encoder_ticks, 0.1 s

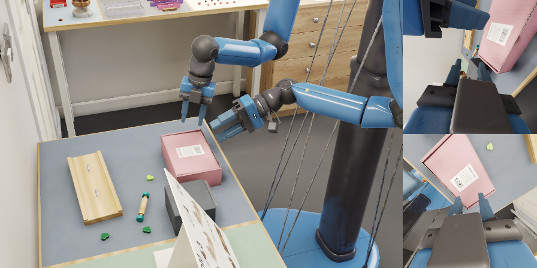R joints -28 8 104 -5 -103 -39, 468 -31 159, 17 0 -99, 89 -42 15, 40. L joints -47 -24 115 -57 -52 -22, 420 69 171, 91 0 -43, -43 0 -91, 40. Torso joints 803. Base. Camera 774 1085 914, -23 -78 -57, -96 29 0
1732,2140,3233,1996,871,1609,40,1514,1770,3353,1399,1457,1798,40,803,0,0,2048

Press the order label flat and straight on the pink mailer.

1732,2140,3232,1996,871,1609,40,1512,1767,3355,1397,1456,1802,40,803,0,0,2048
